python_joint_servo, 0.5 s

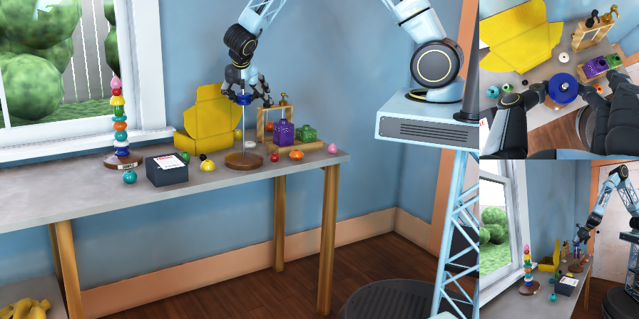R joints 1 32 20 115 111 -53 38, 703 6 260, 27 -55 -79, -87 -50 5, 38, tips 0 -26 176, 30 95 176, 0 36 179, -30 102 174. Torso joints 566. Camera -100 1554 666, 44 -83 -35, -89 -46 -1
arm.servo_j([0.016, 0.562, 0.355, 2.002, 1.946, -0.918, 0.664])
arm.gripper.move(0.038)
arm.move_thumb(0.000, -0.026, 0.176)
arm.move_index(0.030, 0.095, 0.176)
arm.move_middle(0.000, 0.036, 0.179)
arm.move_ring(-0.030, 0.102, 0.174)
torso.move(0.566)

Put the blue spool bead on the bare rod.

arm.servo_j([-0.102, 0.753, 0.257, 2.015, 1.703, -0.939, 0.980])
arm.gripper.move(0.023)
arm.move_thumb(0.000, -0.017, 0.173)
arm.move_index(0.030, 0.094, 0.177)
arm.move_middle(0.000, 0.019, 0.174)
arm.move_ring(-0.030, 0.108, 0.170)
